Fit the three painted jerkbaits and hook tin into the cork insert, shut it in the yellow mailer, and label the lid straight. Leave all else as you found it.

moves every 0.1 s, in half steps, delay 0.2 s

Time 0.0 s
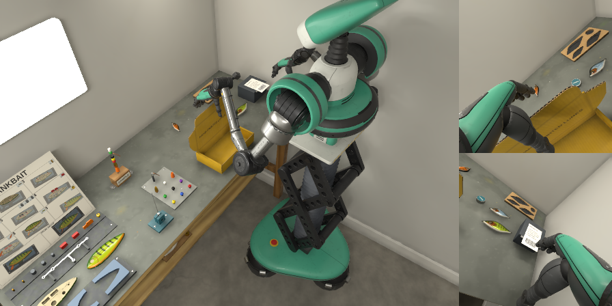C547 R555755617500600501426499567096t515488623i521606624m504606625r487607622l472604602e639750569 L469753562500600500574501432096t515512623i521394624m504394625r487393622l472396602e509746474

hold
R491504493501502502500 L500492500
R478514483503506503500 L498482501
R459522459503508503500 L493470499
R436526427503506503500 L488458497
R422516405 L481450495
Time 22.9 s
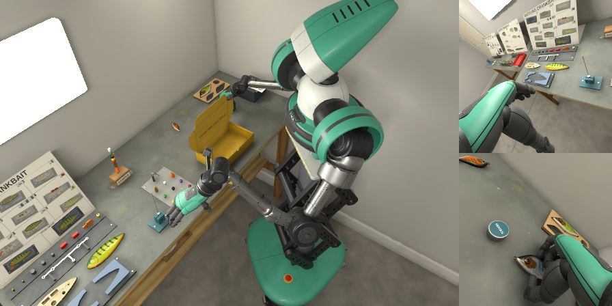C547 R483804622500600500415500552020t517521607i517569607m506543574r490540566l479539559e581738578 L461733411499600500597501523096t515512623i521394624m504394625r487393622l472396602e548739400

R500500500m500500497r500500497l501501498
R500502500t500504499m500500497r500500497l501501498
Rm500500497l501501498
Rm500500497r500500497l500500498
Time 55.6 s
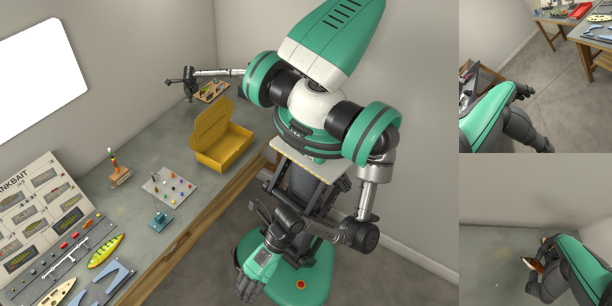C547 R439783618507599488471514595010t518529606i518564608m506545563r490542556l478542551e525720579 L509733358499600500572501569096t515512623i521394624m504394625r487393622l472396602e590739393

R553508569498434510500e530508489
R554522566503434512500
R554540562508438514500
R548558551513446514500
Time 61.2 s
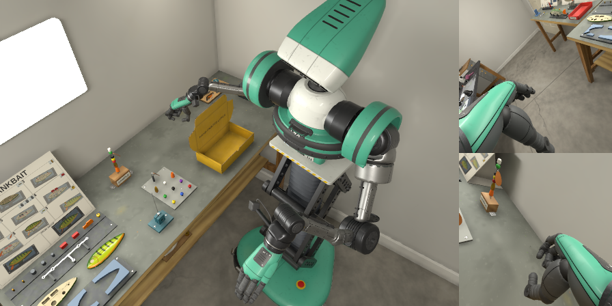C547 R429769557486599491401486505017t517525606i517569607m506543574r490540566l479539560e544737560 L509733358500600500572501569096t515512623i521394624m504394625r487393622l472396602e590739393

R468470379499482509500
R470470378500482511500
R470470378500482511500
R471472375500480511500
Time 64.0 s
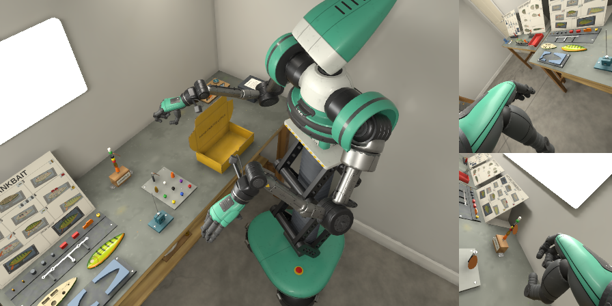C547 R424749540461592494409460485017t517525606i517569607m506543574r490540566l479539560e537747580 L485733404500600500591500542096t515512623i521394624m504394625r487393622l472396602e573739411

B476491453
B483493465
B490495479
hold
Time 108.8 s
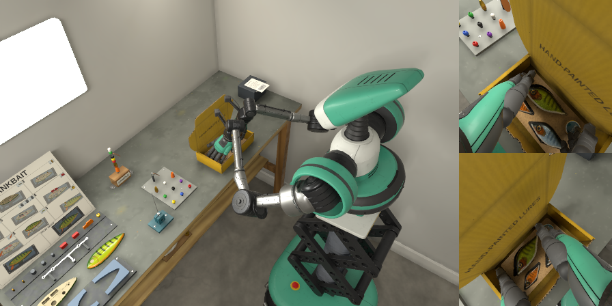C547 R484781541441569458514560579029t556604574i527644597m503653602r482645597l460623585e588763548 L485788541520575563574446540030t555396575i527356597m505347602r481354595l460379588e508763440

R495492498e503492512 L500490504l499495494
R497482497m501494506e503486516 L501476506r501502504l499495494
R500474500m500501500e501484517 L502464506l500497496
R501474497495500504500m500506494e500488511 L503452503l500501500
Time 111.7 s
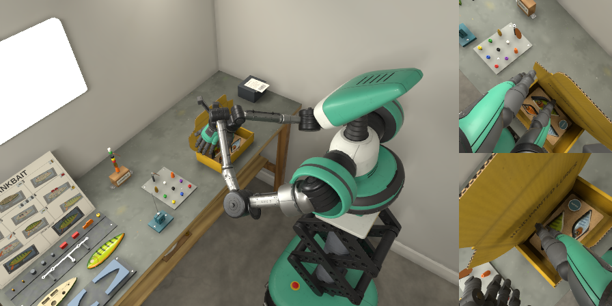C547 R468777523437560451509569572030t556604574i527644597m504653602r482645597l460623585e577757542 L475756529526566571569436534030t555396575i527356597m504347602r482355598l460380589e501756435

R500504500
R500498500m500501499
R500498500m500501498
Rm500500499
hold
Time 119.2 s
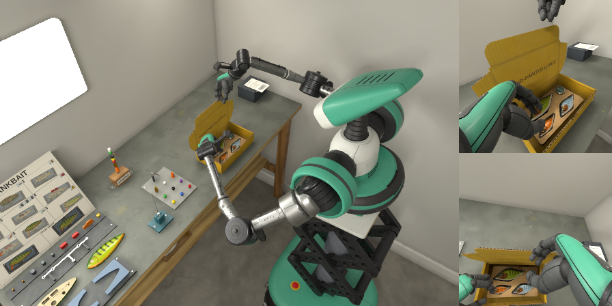C547 R483735555486593466449522583019t516531623i523566625m506565625r490540565l478539559e579722560 L479775524539585535550512414016t515470624i524440626m506439625r490460566l479461560e503761410

R485496526526470495500t500497501m500502501 L509508496510558533500t500498500i500499500m500499500r500501500l500499500
R487498525526470495500 L507504497510558533500t500498500i500501500m500501500r500500499
R488504523524474496500e500488500 L509506496509556531500t500495498i500502499m500502499r500499498l501499498
R491508519521480498500 L508506499508552529500t500501501i500498501m500499501r500500501l501500500
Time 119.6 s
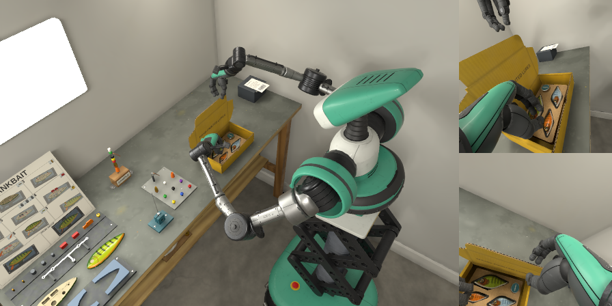C547 R479733562497599485429508570023t515528624i523566625m506567625r490540566l478539560e577718559 L480778523528592526499527404009t516465623i523442625m506441625r490460566l478461559e502760414

R495512513514486498500 L506510499508542523500m500498501r500500501
R497516508510492498500 L504512498504528516500
R499512503504496500500 L504510498501514508500i500499500l500500501
hold
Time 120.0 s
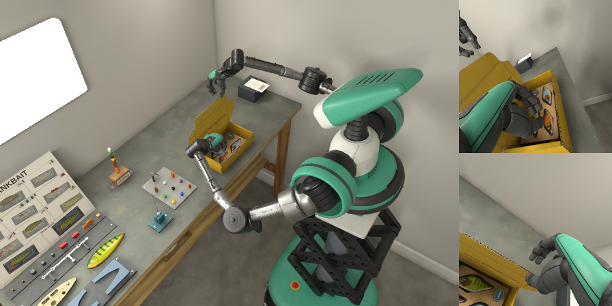C547 R478735567500600499420501560024t515528624i523566625m506567625r490540566l478539560e577717559 L481780522518595523461529413011t515466624i523440626m506440625r490460566l479461559e501759420

R501498497500500500500
L500498500
R500500500 L500500500
R504512498501500502500 L504512498
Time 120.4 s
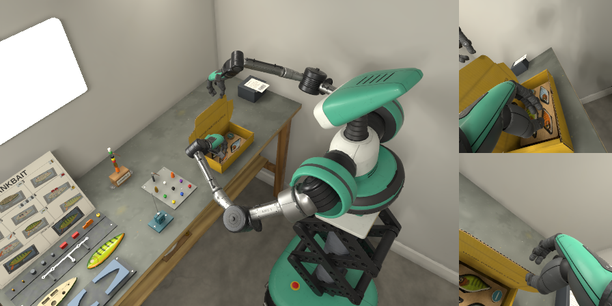C547 R477737567500600500420500560024t515528624i523566625m506567625r490540566l478539560e577718559 L481781522517596523457528414012t515467625i523440625m506440625r490460566l479461560e501759421

R507526497 L507526497
R507532497501500502500 L507534497
R504534500 L507534495
R502538499 L505528496
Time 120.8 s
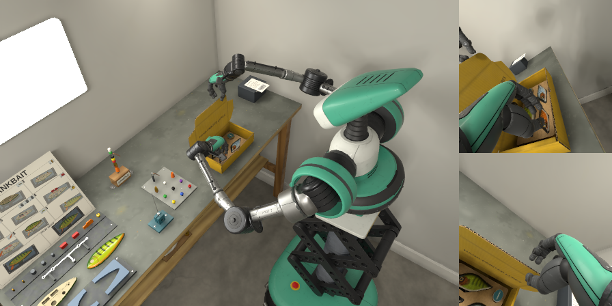C547 R478740566499600501420499560024t515528624i523566625m506567625r490540566l478539560e578720560 L482784522517596523457528414013t515467625i523440625m506440625r490460566l479461560e501760421

R500540500 L503524497
R500538500 L504522498
R500534500 L504518498
R502522499 L502512499
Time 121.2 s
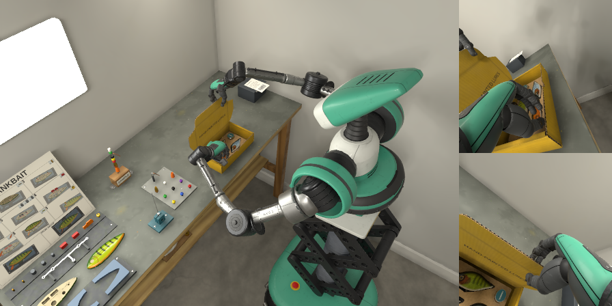C547 R478748566499600501420499560024t515528624i523566625m506567625r490540566l478539560e580724561 L483791521517596523458528414013t515467625i523440625m506440625r490460566l479461560e503762420

R502516499r500500502
hold
L498502501t499501500
Rt500503500i500498500m500497500
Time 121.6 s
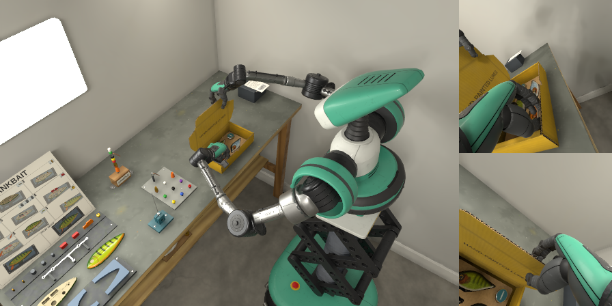C547 R479751566499600502420498560024t515528624i523566625m506567625r490540563l478539560e581726561 L484792521517596523457528414012t515466625i523440625m506440625r490460566l479461560e504763419

Rt500505500i500496500m500495500
Rt500505500i500496500m500495500
Rt500504500i500496500m500495500
Rt500504500i500496500m500495500 Lt500502500
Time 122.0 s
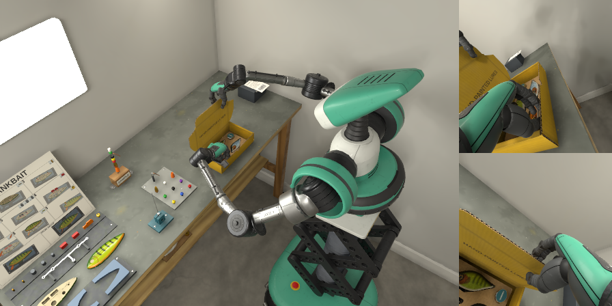C547 R479751566499600502420498560018t515531624i524564625m506563625r490540563l478539560e581726561 L484793521517596523458528414011t515466624i523440625m506440625r490460566l479461560e504763419

Rt500504500i500496500m500495500
Rt500504500i500496500m500495500
Rt500505500i500495500m500495500 Lt499503500
Rt500505500i500495500m500495500
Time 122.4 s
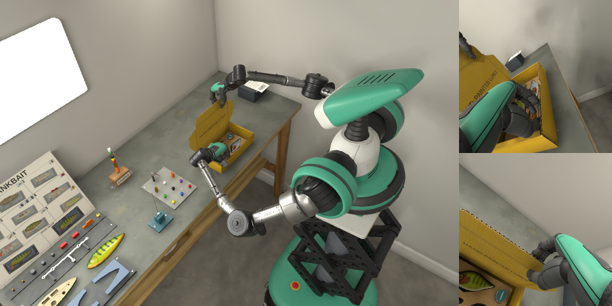C547 R479751566499600502420498560008t515535624i524559625m506557625r490540563l478539560e580726561 L484793521517596523458528414011t515465624i523440625m506440625r490460566l479461560e504763419

Rt500505500i500495500m500495500
Rt499500500i500495500m500499500 Lt499504501
Rt500508497i499497498m499496497r500500502l501500499
Rt501516493i498494497m499492495r500501499l501500497
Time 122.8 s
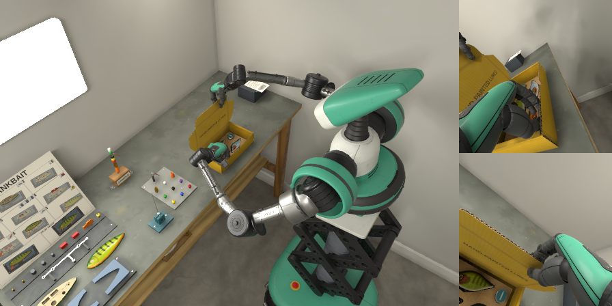C547 R479751566499600502420498560001t515539625i524555626m507554626r490540563l478539560e580726561 L484793521517596523457528414011t515465624i523440625m506440625r490460566l479461560e504763419

Rt503523490i498492495m499489494r500501498
Rm499490495r500501498
Rt502521491r500501497l501501498
Ri498492497l501501498
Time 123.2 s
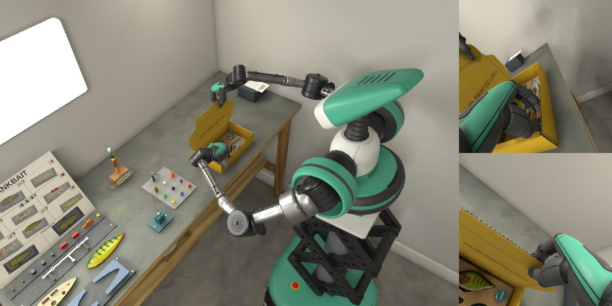C547 R479751566499600502420498560000t515540624i523553624m507553625r490541561l479539557e581726561 L484793521517596523457528414012t515467624i523440625m506440625r490460566l479461560e504763419

Rr500501497l501501498
R498510501500500500500l500500498
hold
R500510500502500504500r499501498l500500498
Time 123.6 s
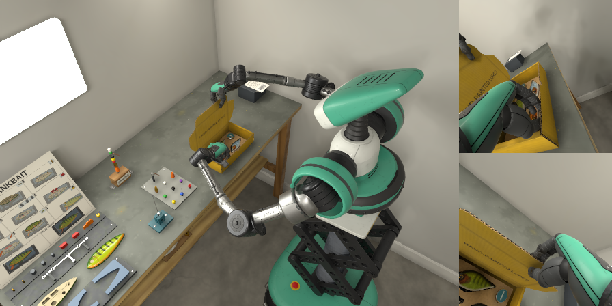C547 R479751566499600501420498559000t515540624i524553625m506553625r490542558l479540555e581726561 L484793521517596523458528414012t515467624i523440625m506440625r490460566l479461560e504763419

R498510501507500510500
R497510503513500516500e522510517
R497510503515500520500l500501498
R499512503515500520500
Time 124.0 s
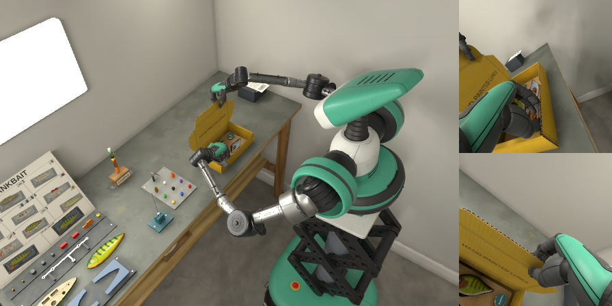C547 R478751566493600505420491559000t515540624i524553625m506553625r490543556l479540553e582728563 L484793521517596523458528414012t515467624i523440625m506440625r490460566l479461560e504763419

R499512503515500520500
R497514503516500522500 Lt500503501
R497514503516502522500
R497514503514502522500 Lt501503500
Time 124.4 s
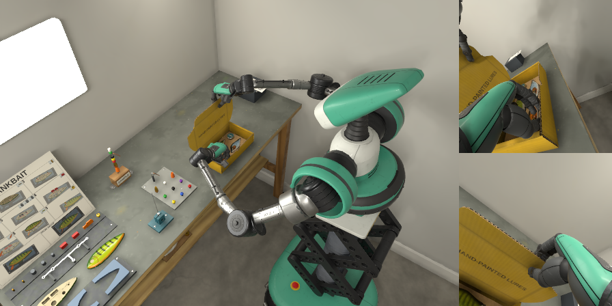C547 R477751567478596517422472556000t515540624i524553625m506553625r489544556l478541551e587730566 L483793521517596523457528414012t514467624i523440625m506440625r490460566l479461560e504763419

R495516504514500522500 Lt501502500
R495518504515500524500
R495518504515502524500
R495518504514502522500
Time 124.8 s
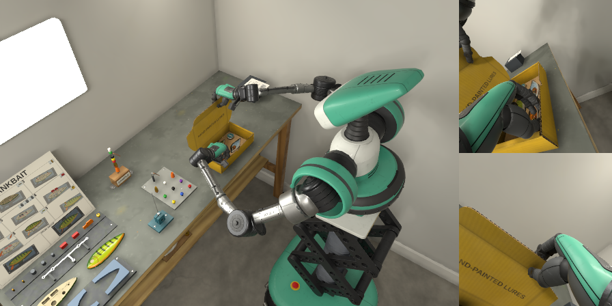C547 R477751568465590526427456553000t515540624i524553625m506552625r489544557l478541551e592734568 L483792521517596523457528414012t515467624i523440625m506440625r490460566l479461560e504763419

R494520507514502522500e516522502
R496520506515500524500
R495520504515500524500
R495520504514500522500
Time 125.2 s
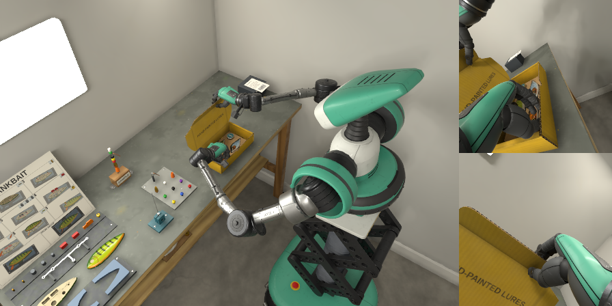C547 R476752568452579537436439547000t515540624i524553625m506552625r489544557l478541551e595738568 L484792521517596523457528414013t515467624i523440625m506440625r490460566l479461560e504763419

R495520504514500522500 Lt501502501
R497520503513500525500
R499520503513500525500 Lt501501500
R499520503515500524500
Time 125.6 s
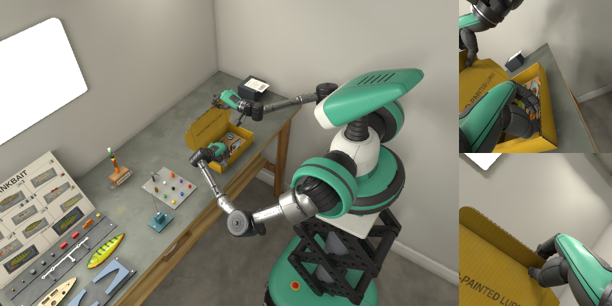C547 R475752569440566546446425538000t515540624i524553625m506553625r489544557l478541551e597743568 L483792521517596523457528414013t515467624i523440625m506440625r490460566l479461560e504763419

R499520503514500522500e503522492
R501520502514500522500e501518491
R500518500513500525500
R500518500513498525500
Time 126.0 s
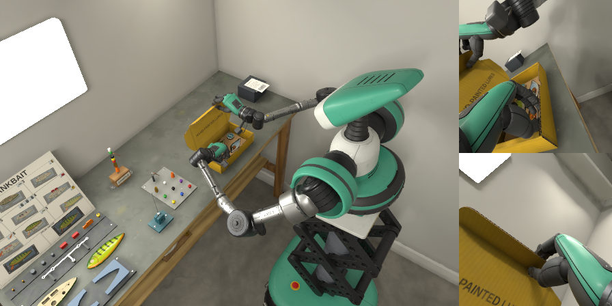C547 R475753569430547553461412527000t515541624i524553625m506553625r489544557l478541551e599748566 L484793521517596523457528414012t515467624i523440625m506440625r490460566l479461560e504763419

R501518502514498522500
R499518503514500522500
R499516503513500521500t503519492i497490496l500501500
R498514501510498518500
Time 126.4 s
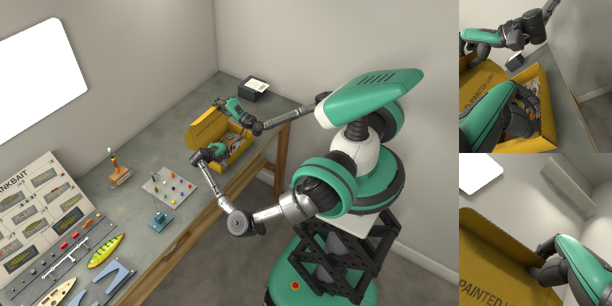C547 R475754569423528558476404516000t515541624i524554625m506553626r489544556l478541551e598752564 L483792521517596523457528414012t516467624i523440625m506440625r490460566l479461560e504763419

Lt499501501
hold
hold
hold
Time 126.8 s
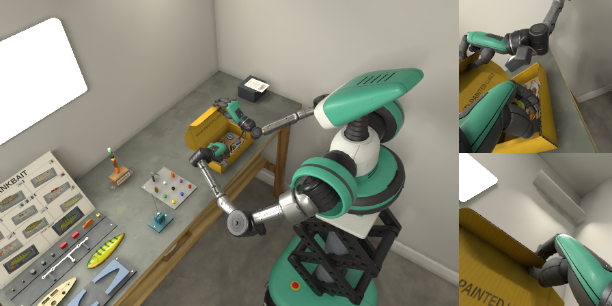C547 R475755569421517559486402510000t515541624i523554625m506554626r489544556l478542551e597754562 L483793521517596523457528414013t515467625i523440625m506440625r490460566l479461560e504763419

R498500501500500500500
hold
R498502501 Lt500500499
hold
R500500500500500500500
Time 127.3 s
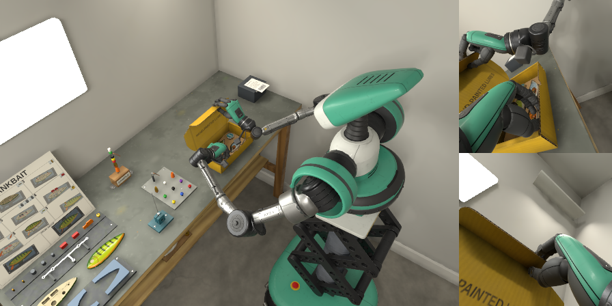C547 R475754569421518559485402510000t515541624i523554625m506553626r489544556l478542551e597754562 L483793521517596523458528414012t515467625i523440625m506440625r490460566l479461560e504763419

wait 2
Lt500502500
hold
R500500500500500500500
Lt500502501
hold
